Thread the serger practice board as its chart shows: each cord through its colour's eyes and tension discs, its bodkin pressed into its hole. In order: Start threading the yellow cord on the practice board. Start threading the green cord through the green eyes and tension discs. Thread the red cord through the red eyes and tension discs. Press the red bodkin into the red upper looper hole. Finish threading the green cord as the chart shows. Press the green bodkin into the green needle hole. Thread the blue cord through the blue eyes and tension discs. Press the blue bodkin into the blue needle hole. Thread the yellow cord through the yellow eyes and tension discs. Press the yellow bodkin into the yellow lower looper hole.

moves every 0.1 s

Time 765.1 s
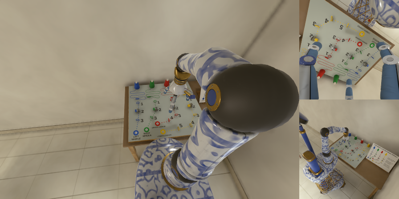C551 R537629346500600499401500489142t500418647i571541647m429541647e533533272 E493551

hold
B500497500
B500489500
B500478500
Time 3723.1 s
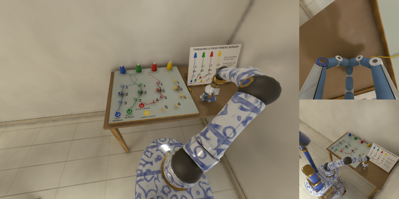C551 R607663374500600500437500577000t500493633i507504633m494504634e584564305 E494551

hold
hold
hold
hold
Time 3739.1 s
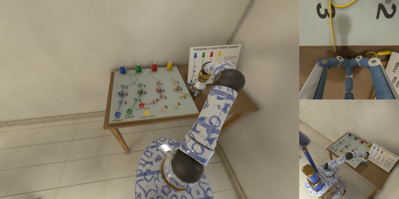C551 R592667392500600500539500592000t500495634i506504635m492504633e572570322 E494551

hold
hold
hold
hold
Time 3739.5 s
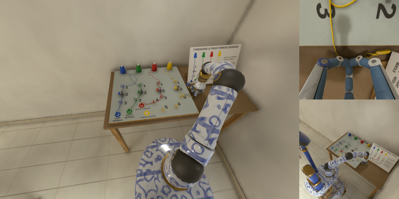C551 R592667392500600500539500592000t500495634i506504635m493504633e572570322 E494551

hold
hold
hold
hold
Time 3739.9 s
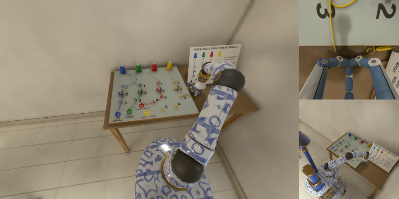C551 R592667392500600500539500592000t500495634i506504635m493504633e572570322 E494551

hold
hold
hold
hold
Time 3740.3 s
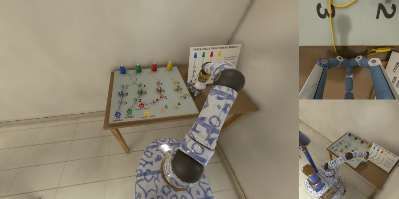C551 R592667392500600500539500592000t500495634i506504635m493504633e572570322 E494551

R500499500
R501498499
R502497498
R502496498
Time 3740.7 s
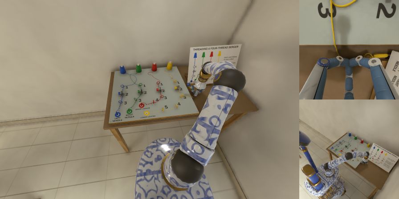C551 R593667392500600500539500592000t500495634i506504635m493504633e572570321 E494551

R502496498499500500500
R503497498
R503498498
R503497498
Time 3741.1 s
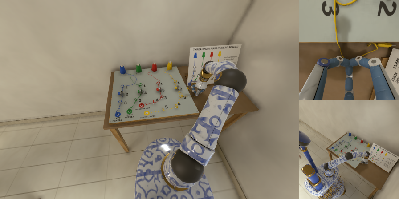C551 R594665391500600499539501592000t500495634i506504635m493504633e572569321 E494551

R503497498
R503498498
R503498498
R502498498
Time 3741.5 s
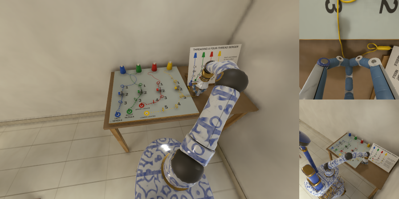C551 R595664390500600499539501592000t500495634i506504635m493504633e572569320 E494551

R502499497
R503499497
R503499497
R503499497
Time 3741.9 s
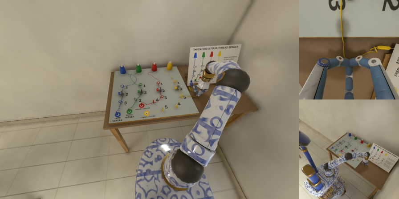C551 R596664389500600499539501592000t500495634i506504635m493504633e573568319 E494551

R503499497
R503500497
R503500497
R503500497
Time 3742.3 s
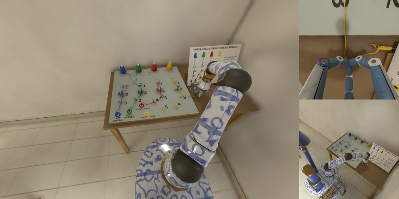C551 R598664388500600499539501592000t500495634i506504635m493504633e573567318 E494551

R503500497
R503500498
R503499498
R502500498
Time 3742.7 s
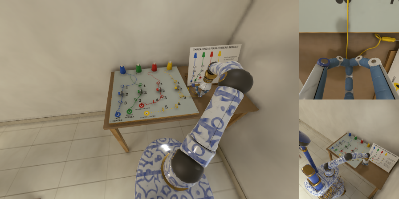C551 R599664387500600499539501592000t500495634i506504635m493504633e574567318 E494551

hold
hold
hold
hold
